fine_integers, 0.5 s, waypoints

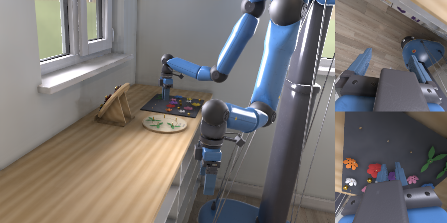R 461 -447 53, 0 1 -100, 34 -94 -1, 21. L 330 487 92, 0 0 -100, 0 -100 0, 94. Base. Camera 478 1282 603, -2 -94 -35, -100 0 6
46076,-44730,5329,-30835,-5360,-45,2126,32955,48726,9231,31407,7,7,9400,0,0,0

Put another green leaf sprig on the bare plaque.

47092,-54728,4929,-31219,3537,-14,2126,32952,48748,9259,31414,7,1,9400,-4,35,7
